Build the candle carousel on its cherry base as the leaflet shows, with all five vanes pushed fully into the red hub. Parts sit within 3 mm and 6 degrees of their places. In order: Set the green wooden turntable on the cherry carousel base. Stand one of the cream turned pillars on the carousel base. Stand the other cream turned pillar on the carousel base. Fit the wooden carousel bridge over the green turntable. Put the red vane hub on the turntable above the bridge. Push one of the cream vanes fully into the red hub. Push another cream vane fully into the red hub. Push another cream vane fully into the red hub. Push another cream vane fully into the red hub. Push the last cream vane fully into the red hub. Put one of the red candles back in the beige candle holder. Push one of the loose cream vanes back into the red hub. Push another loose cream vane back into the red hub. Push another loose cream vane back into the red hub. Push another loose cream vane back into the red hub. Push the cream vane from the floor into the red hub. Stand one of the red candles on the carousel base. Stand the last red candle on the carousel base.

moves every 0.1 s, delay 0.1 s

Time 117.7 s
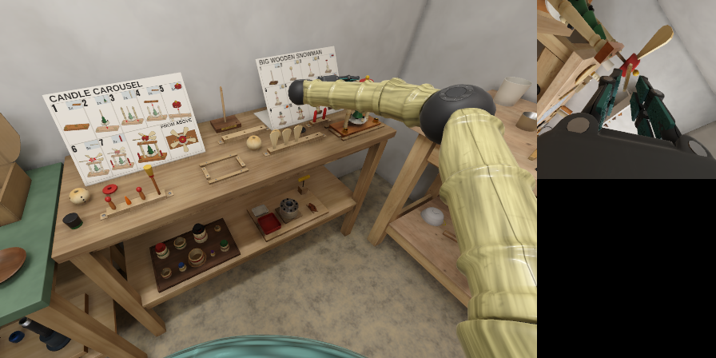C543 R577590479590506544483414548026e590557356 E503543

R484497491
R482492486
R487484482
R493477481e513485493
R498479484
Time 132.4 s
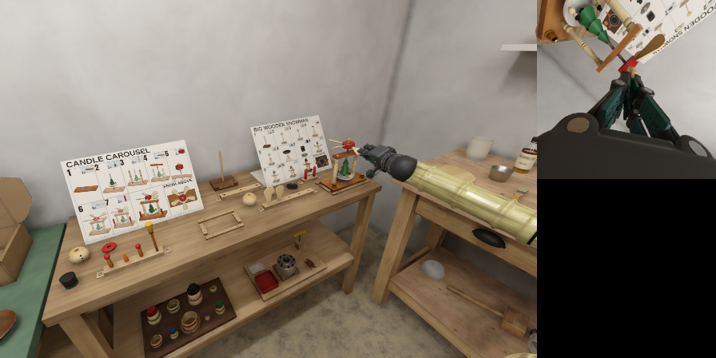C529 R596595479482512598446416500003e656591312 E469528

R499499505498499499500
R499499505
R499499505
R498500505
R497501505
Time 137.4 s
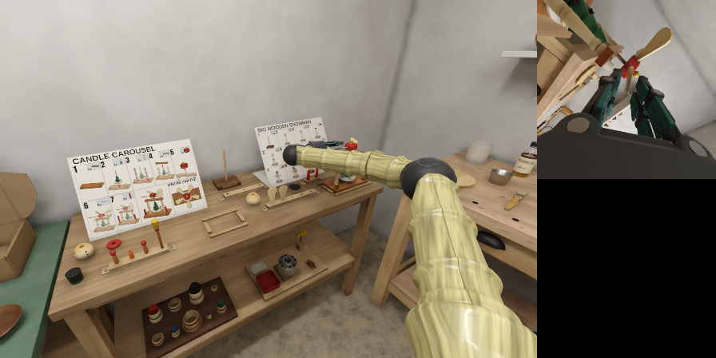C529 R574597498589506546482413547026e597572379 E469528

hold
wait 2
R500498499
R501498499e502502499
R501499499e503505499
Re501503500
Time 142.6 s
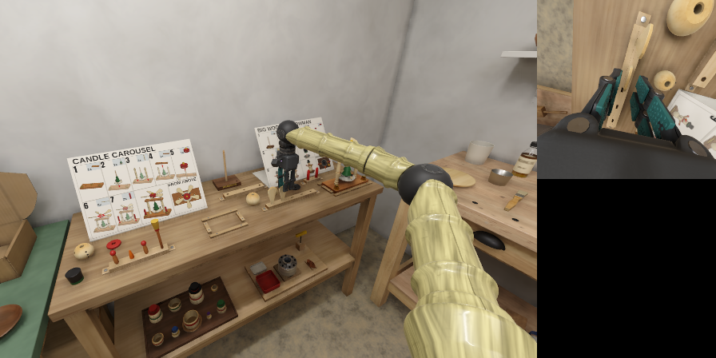C529 R516627469499600500450500587026e597576379 E469528

hold
R500499499500500500474
hold
hold
hold
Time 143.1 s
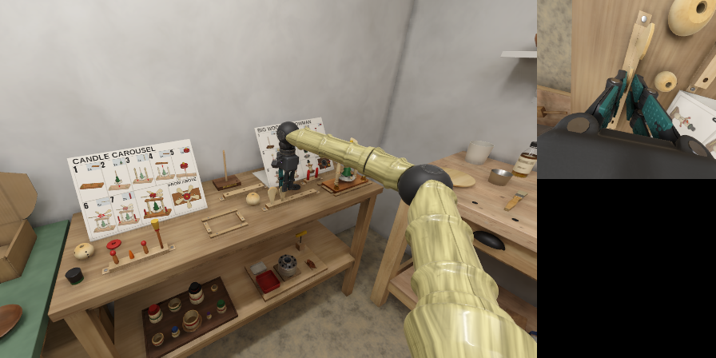C529 R516628469499600499450500587003e597576379 E469528

hold
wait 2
R500495500
R500491500
R499484499e498497501
R499481499e499497500
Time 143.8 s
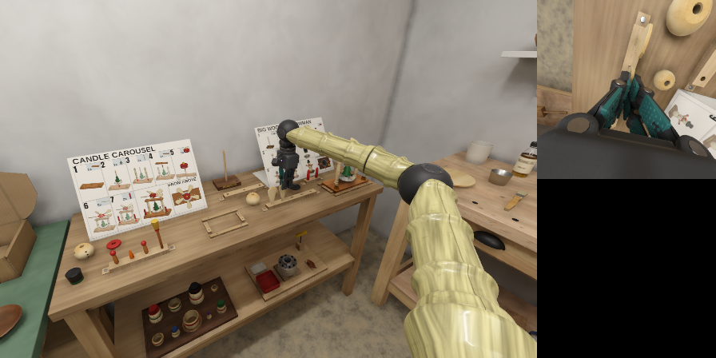C529 R516625469499600499450500587003e597576379 E469528

R499483499
R500489499
R500494500
R499497500
hold
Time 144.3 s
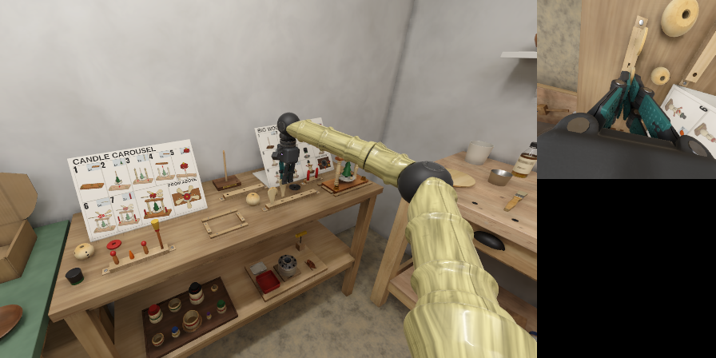C529 R516619469499600499450500587003e596574379 E469528

hold
R505498500503499500500
R511496500506499500500
R522492501510499501500
R530490501514499501500
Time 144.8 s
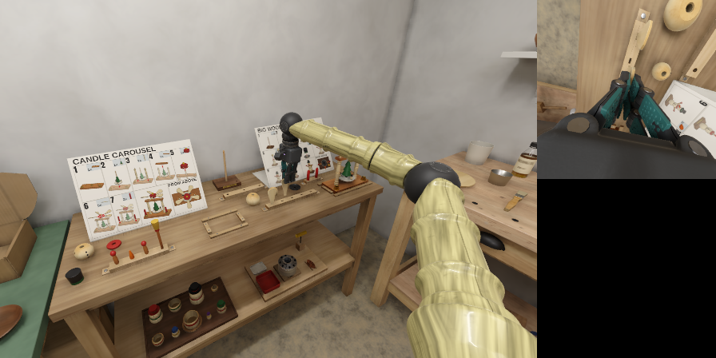C529 R520618469499600506449495586003e600574378 E469528

R535489502517498501500
R536488502518498501500
R536487502518498501500
R537487502517498501500
R536488502517498502500
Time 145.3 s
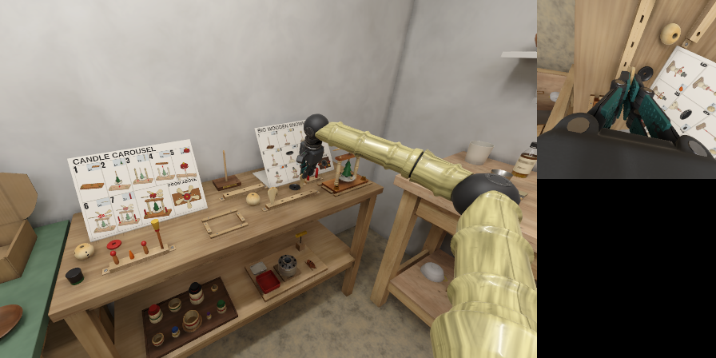C529 R539612471497593537447467578003e622575364 E469528

R537488503518498502500
R537487502519498501500
R536487502518498501500
R536487502518498501500
R536488502518498501500
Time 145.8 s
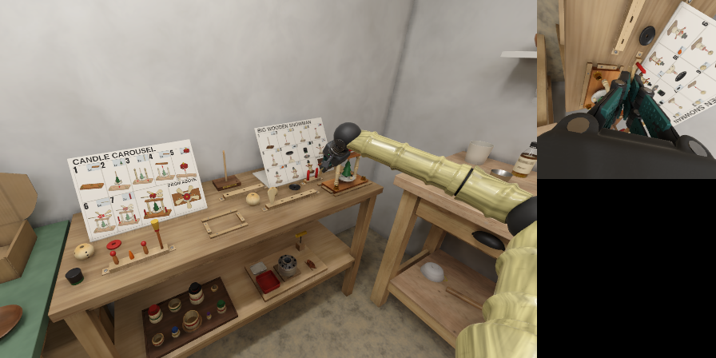C529 R560605473492575566446441560003e641579347 E469528

R536488503518498501500
R536488503518498501500
R536488504519498501500
R536487504519498501500
R535488503518498501500
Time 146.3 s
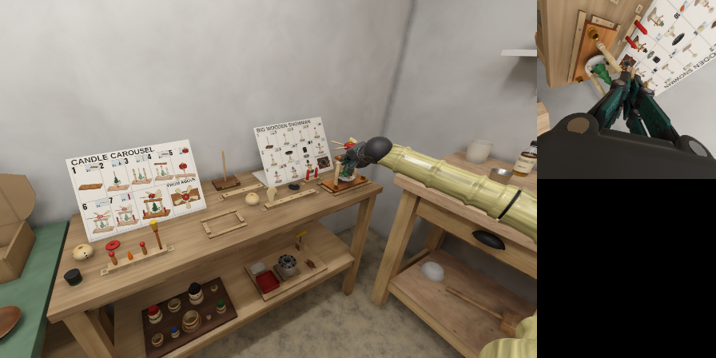C529 R580599475488548587446424535003e654583328 E469528

R534488503518498501500
R534487504519498501500e513503476
R531489504518498501500
R519493506512498500500
R506496509506499500500
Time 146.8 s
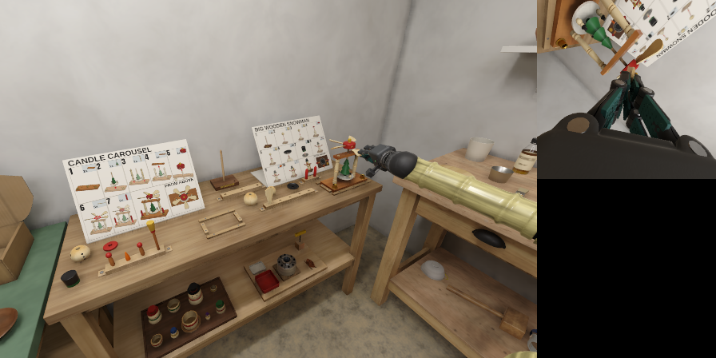C529 R597594477484517597447415506003e658586312 E469528

R498498506
hold
hold
hold
hold
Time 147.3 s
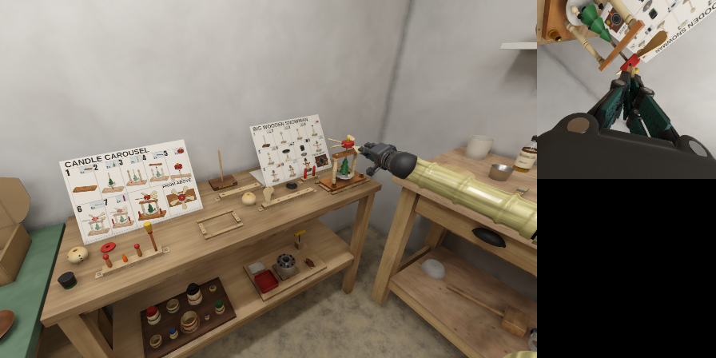C529 R595594478483514598447415504003e656587311 E469528

hold
R497499500
R496500500
hold
hold
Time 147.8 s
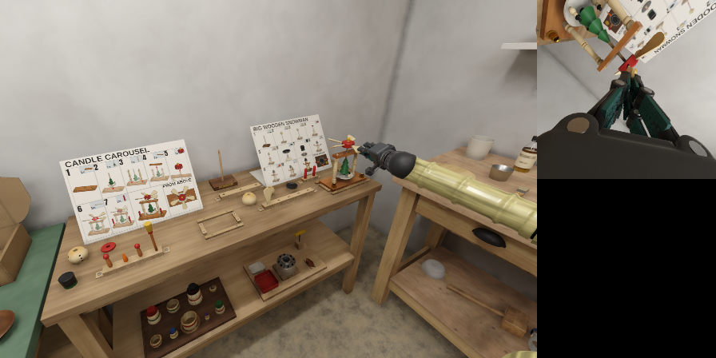C529 R594593478484514598447415504003e656587312 E469528

R499500500
hold
R499501501
R499501503500500499500
R500501505500499499500
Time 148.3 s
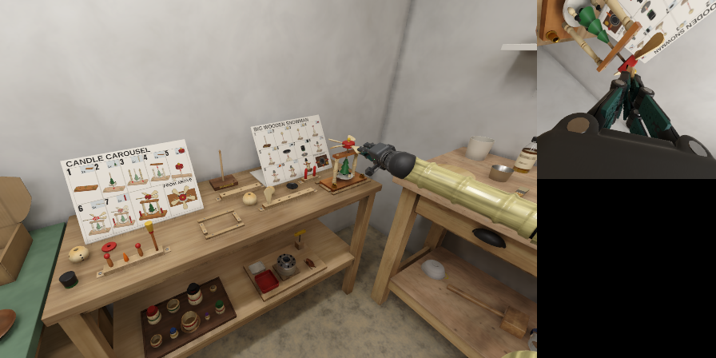C529 R595593479484514598447415503003e657587313 E469528

R500501506500499499500
R499501505
R498500505
R498501505
R498501505
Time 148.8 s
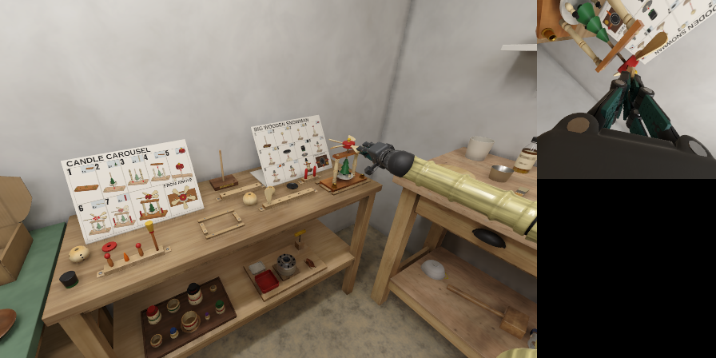C529 R595593482483515597446416503003e656586315 E469528

R498501505
R498501504
R498501504
R497500505
R497500505
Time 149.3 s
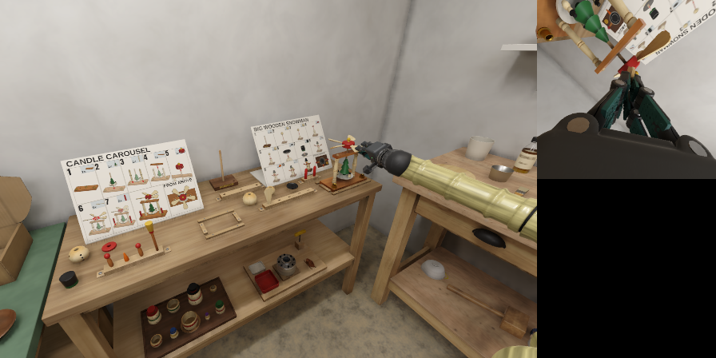C529 R595594485483514597446416503003e654586317 E469528

R497500505
R498499504
R498499501
R499500497
hold
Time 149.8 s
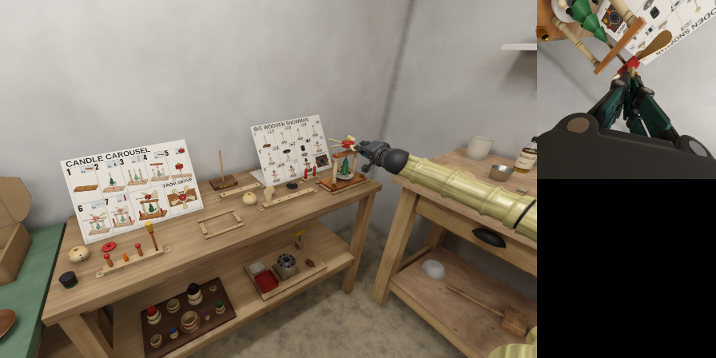C529 R594594487483515597446416503003e653585319 E469528

R499499498
hold
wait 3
R499500499
R500500499
hold
